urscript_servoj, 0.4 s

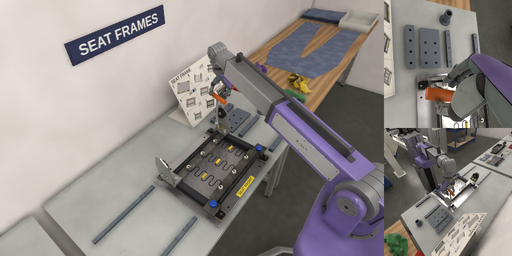R joints 20 101 243 -9 -104 109, 727 -256 272, 31 35 -88, -58 -67 -47, 36, tips 15 22 122, 21 73 123, 4 73 123, -13 73 120, -28 75 108. Torso joints 716. Base. Camera 166 605 999, 47 -56 -68, -79 -61 -4
servoj([0.3484, 1.7593, 0.243, -0.1558, -1.8112, 1.9060])
rq_move(157)
set_thumb([0.015, 0.022, 0.122])
set_index([0.021, 0.073, 0.123])
set_middle([0.004, 0.073, 0.123])
set_ring([-0.013, 0.073, 0.120])
set_little([-0.028, 0.075, 0.108])
set_torso([0.716])
set_base([0.000, 0.000, 0.0000])

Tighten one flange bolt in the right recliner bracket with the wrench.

servoj([0.3564, 1.7600, 0.245, -0.0651, -1.9097, 2.7634])
rq_move(161)
set_thumb([0.016, 0.024, 0.122])
set_little([-0.027, 0.073, 0.108])
